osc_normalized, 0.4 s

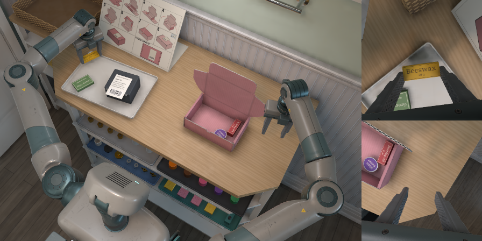R 673 -236 1022, -2 1 -100, 34 -94 -2, 60. L 636 647 926, 6 16 -98, 93 -38 -1, 79. Base. Camera -110 -291 2224, 45 27 -85, 54 -84 2

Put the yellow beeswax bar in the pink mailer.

[0.000, 0.000, 0.000, 0.000, 0.000, 0.000, 0.06, -0.001, -0.081, 0.337, -0.004, -0.004, -0.034, -0.14, 0.000, 0.000, 0.000]
